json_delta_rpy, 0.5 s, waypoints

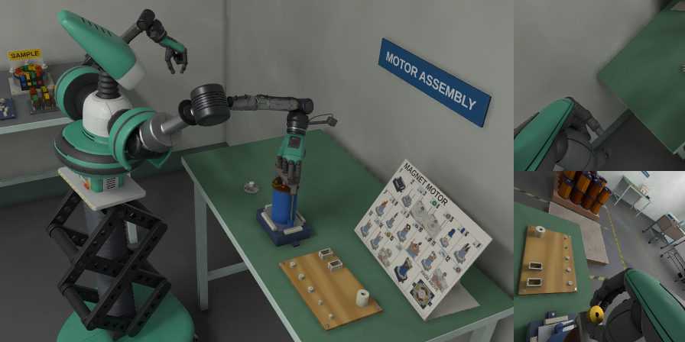R 373 -528 236, -1 1 -100, -78 -62 0, 18, tips 12 26 124, 24 58 125, 6 60 125, -10 42 56, -22 42 51. L 412 184 338, -1 0 -100, -91 42 1, 8, tips 15 -31 124, 15 -63 126, 7 -44 74, -10 -40 66, -22 -39 59. Base. Camera -631 -1512 1161, 55 64 -54, 77 -64 3

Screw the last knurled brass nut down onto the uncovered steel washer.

{"right": {"position": {"x": -2.8, "y": -2.2, "z": -0.7}, "rotation": {"roll": -0.9, "pitch": 0.1, "yaw": -38.9}, "grip": 0.03, "thumb": {"thumb_x": 4.4, "thumb_y": 18.2, "thumb_z": -5.1}, "index": {"index_x": -1.0, "index_y": -4.0, "index_z": -1.0}, "middle": {"middle_x": -0.1, "middle_y": -3.3, "middle_z": -1.3}, "ring": {"ring_x": -0.4, "ring_y": 0.3, "ring_z": -0.4}, "little": {"little_x": 0.7, "little_y": -0.9, "little_z": 0.8}}, "left": {"position": {"x": -1.7, "y": -1.3, "z": 0.0}, "rotation": {"roll": -0.5, "pitch": -0.4, "yaw": 0.0}, "grip": 0.07, "thumb": {"thumb_x": 0.0, "thumb_y": -0.3, "thumb_z": 0.1}, "index": {"index_x": -0.5, "index_y": 0.9, "index_z": -0.6}, "middle": {"middle_x": -0.1, "middle_y": 0.2, "middle_z": -0.4}, "ring": {"ring_x": 0.0, "ring_y": 0.1, "ring_z": 0.0}, "little": {"little_x": 0.7, "little_y": 1.3, "little_z": -1.5}}, "base": {"forward": 0.0, "left": -0.4, "turn_left": 0.0}}
